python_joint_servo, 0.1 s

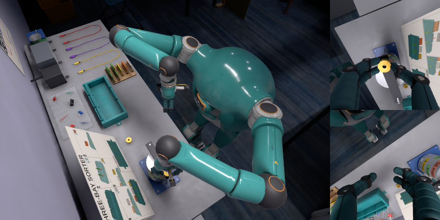R joints 129 59 -62 128 120 -96 48, 320 -79 217, 0 -1 -100, 59 81 0, 37, tips 0 -27 146, 12 27 147, -12 27 147. L joints 126 67 -77 101 -72 96 37, 499 155 191, 0 0 -100, 89 -45 0, 21, tips 0 20 144, 12 -18 145, -12 -18 145. Torso joints 382. Base. Camera 648 343 1007, -32 -43 -84, -81 59 0
right.servo_j([2.260, 1.038, -1.076, 2.242, 2.094, -1.683, 0.838])
right.gripper.move(0.037)
right.move_thumb(0.000, -0.027, 0.146)
right.move_index(0.012, 0.027, 0.147)
right.move_middle(-0.012, 0.027, 0.147)
left.servo_j([2.201, 1.161, -1.339, 1.767, -1.252, 1.669, 0.648])
left.gripper.move(0.021)
left.move_thumb(0.000, 0.020, 0.144)
left.move_index(0.012, -0.018, 0.145)
left.move_middle(-0.012, -0.018, 0.145)
torso.move(0.382)
base.move(0.000, 0.000, 0.000)

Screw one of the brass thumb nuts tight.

right.servo_j([2.258, 1.038, -1.077, 2.243, 2.093, -1.682, 0.838])
left.servo_j([2.158, 1.154, -1.280, 1.769, -1.272, 1.696, 0.175])
left.gripper.move(0.006)
left.move_thumb(0.000, 0.009, 0.140)
left.move_index(0.012, -0.011, 0.143)
left.move_middle(-0.012, -0.012, 0.143)
